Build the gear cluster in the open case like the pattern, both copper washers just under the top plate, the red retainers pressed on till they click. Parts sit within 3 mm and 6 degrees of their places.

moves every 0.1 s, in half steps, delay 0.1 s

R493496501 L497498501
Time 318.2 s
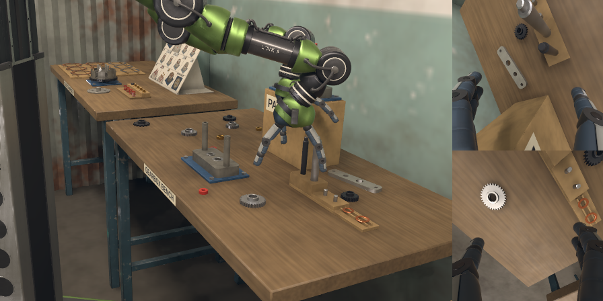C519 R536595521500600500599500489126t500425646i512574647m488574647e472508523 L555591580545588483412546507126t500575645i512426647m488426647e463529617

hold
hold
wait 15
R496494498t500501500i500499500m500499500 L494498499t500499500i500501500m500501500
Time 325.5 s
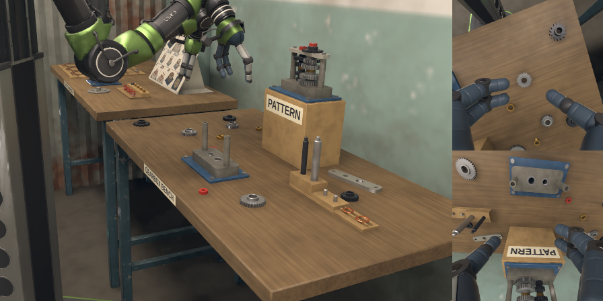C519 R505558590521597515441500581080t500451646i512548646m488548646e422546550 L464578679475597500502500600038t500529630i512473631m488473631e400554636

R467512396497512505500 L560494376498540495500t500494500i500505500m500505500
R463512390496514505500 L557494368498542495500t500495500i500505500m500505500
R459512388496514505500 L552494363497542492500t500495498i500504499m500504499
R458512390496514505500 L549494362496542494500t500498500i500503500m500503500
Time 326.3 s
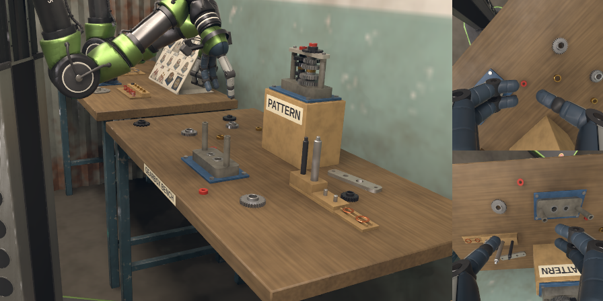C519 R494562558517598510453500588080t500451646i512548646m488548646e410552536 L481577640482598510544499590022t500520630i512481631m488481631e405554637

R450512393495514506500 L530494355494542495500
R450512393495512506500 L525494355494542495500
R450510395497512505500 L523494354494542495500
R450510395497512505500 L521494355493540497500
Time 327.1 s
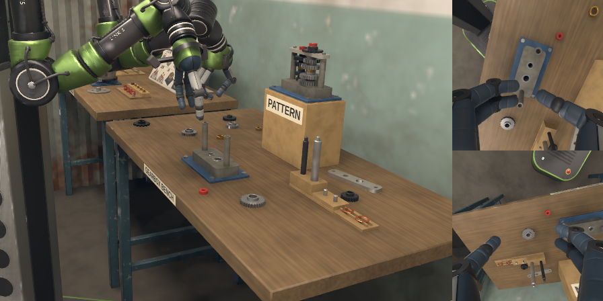C519 R479566524512599505466499594080t500451646i512548646m488548646e392554527 L490576593491599511579500561021t500520630i512481631m488481631e417552626

R446510398496512505500 L504496354493540497500
R443510399497512505500 L501496355493540497500
R443510399497512505500 L498496356493538497500
R443508399497512505500 L496494357492538498500
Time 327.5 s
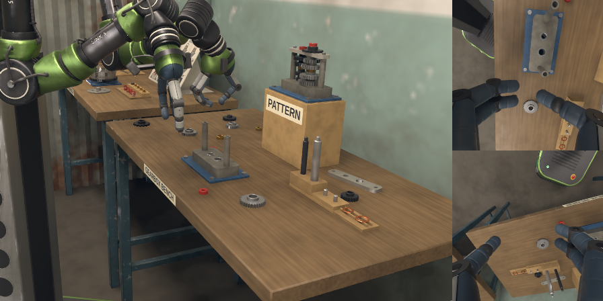C519 R470568506510599503472499596080t500451646i512548646m488548646e384553528 L491576570495599510591500542021t500520630i512481631m488481631e423549616

R443508401497512505500 L494494356494538499500
R443508401497512505500 L491494357494538499500
R443510401497512505500 L488494355494538499500
R440510402497512505500 L485494356492536498500
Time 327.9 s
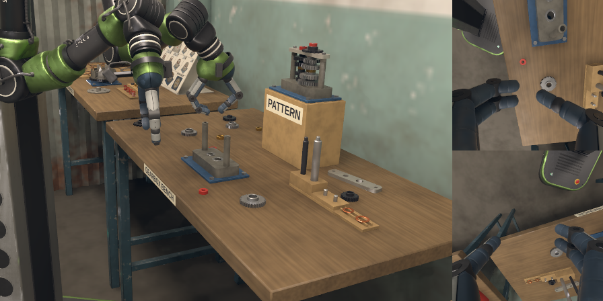C519 R460570488506600503479499598080t500451646i512548646m488548646e381553532 L491575543498600508598501519021t500520630i512481631m488481631e428543602

R440508402496510505500 L482494357492536498500
R437508403496510505500 L482494359492536498500
R437508403497510505500 L477494359494536499500
R437508403497510505500 L474494360493534501500
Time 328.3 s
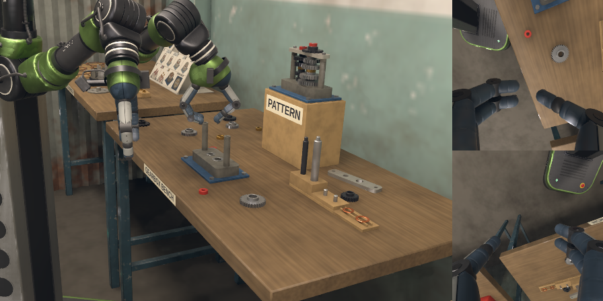C519 R452571473504600502484499599080t500451646i512548646m488548646e382553534 L489574522499600505600500501021t500520630i512481631m488481631e429538592

R438508405497510505500 L472496361493534501500
R439506408497510505500 L470496365493532501500
R448504423498510504500 L471496383494528499500
R457504440 L475494407494522499500
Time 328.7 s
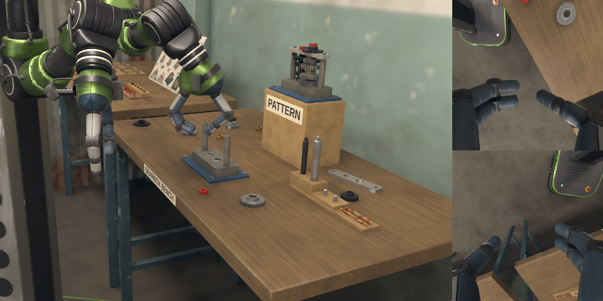C519 R442573457502600501490499599080t500451646i512548646m488548646e387553533 L485574499499600503598501482021t500520630i512481631m488481631e431528579

R472502465 L482496443496514500500
R485500484497502501500 L490496473
hold
hold
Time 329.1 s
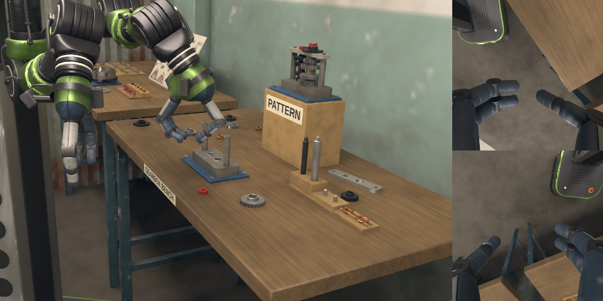C519 R437574449501600501493499600080t500451646i512548646m488548646e389553531 L481574487499600501596501472021t500520630i512481631m488481631e431521571

hold
hold
hold
R498498504
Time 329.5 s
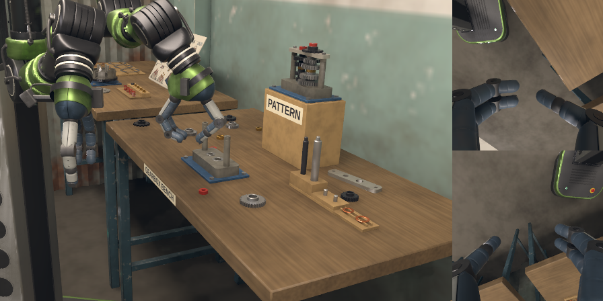C519 R437574449500600500493500600080t500451646i512548646m488548646e389553531 L481574487499600501596501472021t500520630i512481631m488481631e431521571

R499498506 L499498506
hold
hold
hold
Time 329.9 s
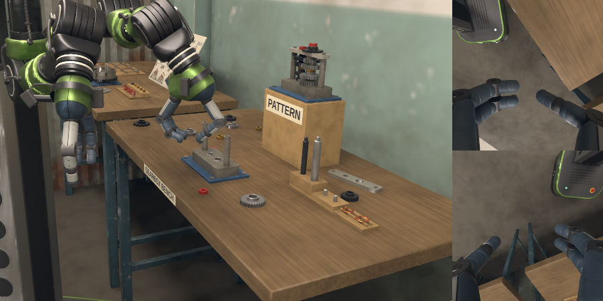C519 R437574450500600500493500600080t500451646i512548646m488548646e389553531 L482574487499600500596501472021t500520630i512481631m488481631e431521571

hold
B500500501
B503500507
B509500519
B515501534
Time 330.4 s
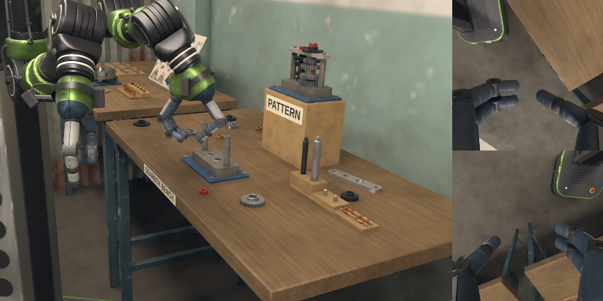C519 R438574450501600500492500600080t500451646i512548646m488548646e390553531 L482574488500600501596501473021t500520630i512481631m488481631e432521572

B520501547
B525502557
B529502566
B531502572
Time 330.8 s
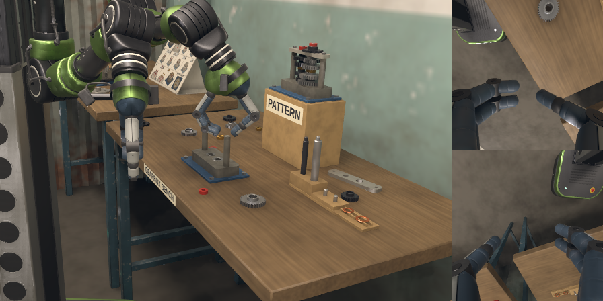C519 R463573459501600500479500598080t500451646i512548646m488548646e405553533 L502574502500600501599500486021t500520630i512481631m488481631e441521579

B532502575
B532503574
B531503572
B528503566
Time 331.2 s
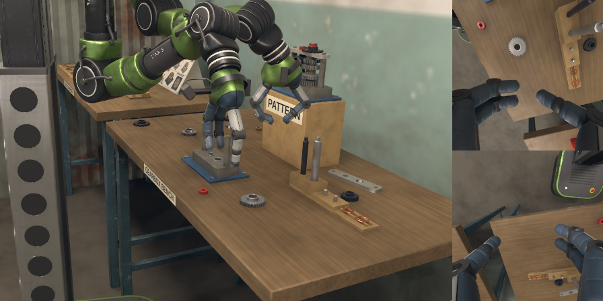C519 R503574480500600500458500591080t500451646i512548646m488548646e429553540 L531574531499600500600501508021t500520630i512481631m488481631e454521593

B525502558
B520501547
B515500535
B509500521
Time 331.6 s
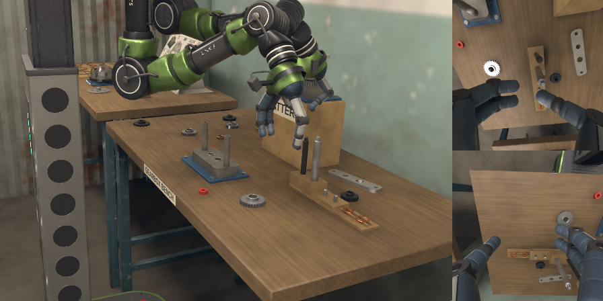C519 R532574507500600500442500582080t500451646i512548646m488548646e449553551 L550574562499600500596501526021t500520630i512481631m488481631e463522608

hold
hold
B500500500
R497504501e503508497 L497504503e504504500
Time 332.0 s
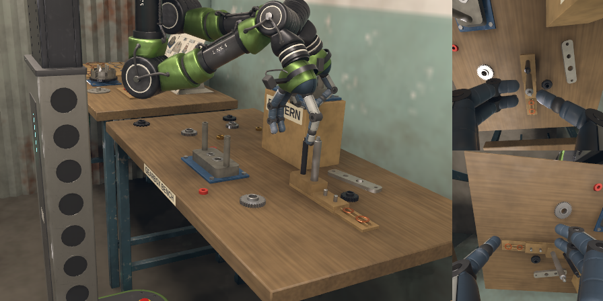C519 R535573509500600500440500580080t500451646i512548646m488548646e450553552 L552574565499600500596501529021t500520630i512481631m488481631e464521609

R500520504e503522497 L500522504e504518500
R502540505e503538499 L500540504e503536499
R499552502e500550500 L499554502e503548499
R496556500e500556500 L496556500e501554498
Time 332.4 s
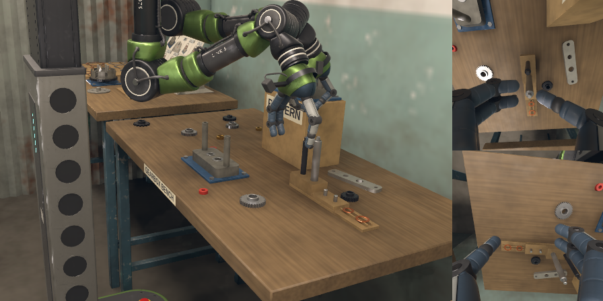C519 R535576510500600500440500580080t500451646i512548646m488548646e451556552 L552577566499600500596501529021t500520630i512481631m488481631e464524609

R495548497e503554499 L496548500e501552498
R496530500e505538498 L496530500e503536499
hold
hold
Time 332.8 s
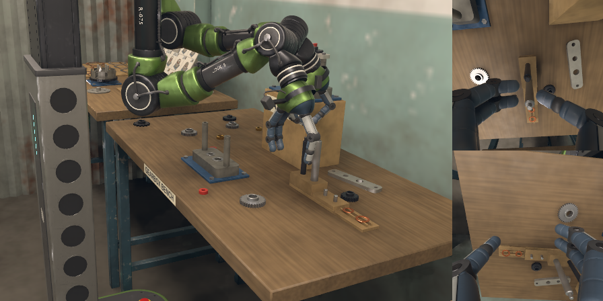C519 R535585510500600500440500580080t500451646i512548646m488548646e451565552 L552585565499600500596501529021t500520630i512481631m488481631e464533609

hold
hold
hold
L497508501
L497518501
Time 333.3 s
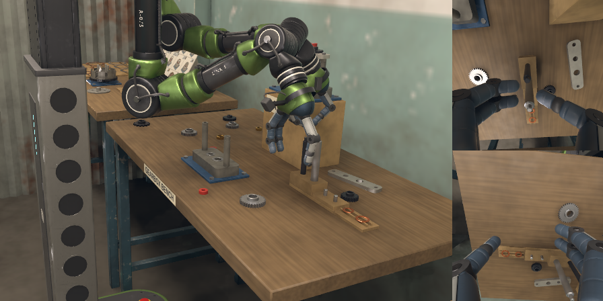C519 R535585510500600500440500580080t500451646i512548646m488548646e451565552 L552585565499600500596501529021t500520630i512481631m488481631e464533609

L499526502
L499528502
L499520502499500497500
hold
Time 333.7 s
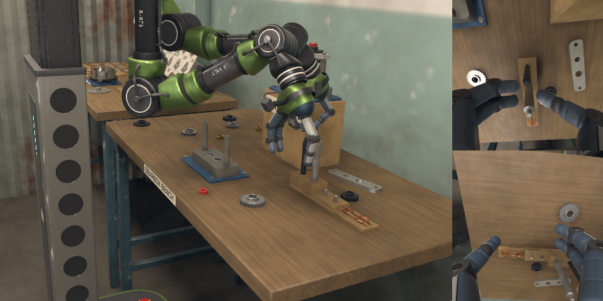C519 R535585510500600500440500580080t500451646i512548646m488548646e451565552 L552589565499600500596501529021t500520630i512481631m488481631e464533609

hold
hold
L497498501500500500500
hold
hold
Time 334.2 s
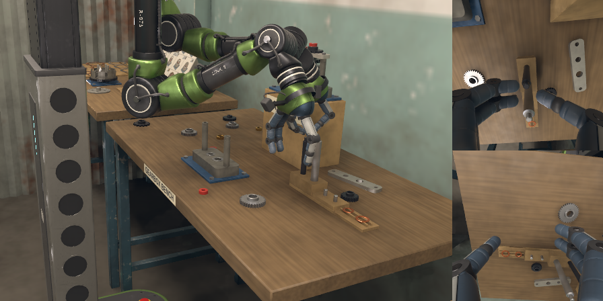C519 R535585510500600500440500580080t500451646i512548646m488548646e451565552 L553591566500600500596500529021t500520630i512481631m488481631e464533609

L497516503
L497534503
L497552503
L497560503
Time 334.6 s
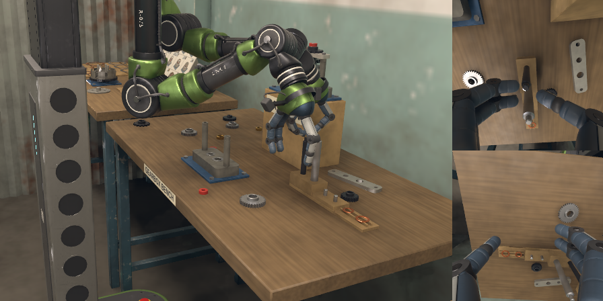C519 R535585510500600500440500580080t500451646i512548646m488548646e451565552 L553593566500600500596500529021t500520630i512481631m488481631e464533609

L497564503
L496564500
L497556501
L496542500
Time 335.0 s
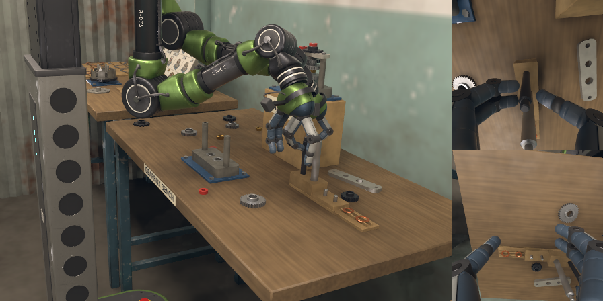C519 R535585510500600500440500580080t500451646i512548646m488548646e451565552 L553603566500600500596500529021t500520630i512481631m488481631e465532609

L497526501
hold
hold
hold
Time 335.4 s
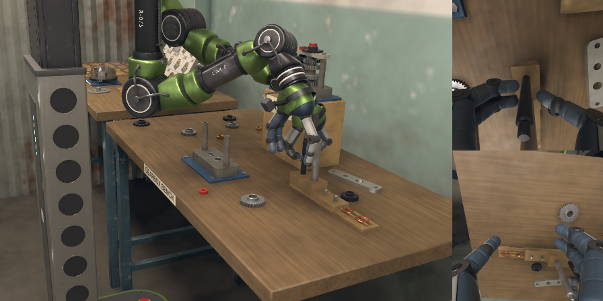C519 R535585510500600500440500580080t500451646i512548646m488548646e451565552 L553609566500600500596500529021t500520630i512481631m488481631e467530608

hold
Lt500495500i500504500m500504500
Li500505500m500505500
Lt500494500i500505500m500505500
Lt500494500i500505500m500505500
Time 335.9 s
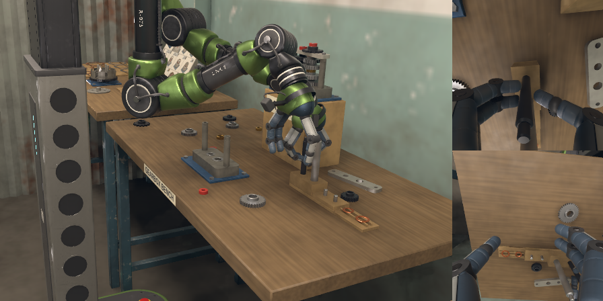C519 R535585510500600500440500580080t500451646i512548646m488548646e451565552 L553609566500600500596500529014t500516630i512484631m488484631e467529608

Lt500495500i500505500m500505500
Lt500494500i500505500m500505500
Lt500500499i500501500m500505500
Lt500496497i500502498m500502498
Lt500492494i500505496m500505496
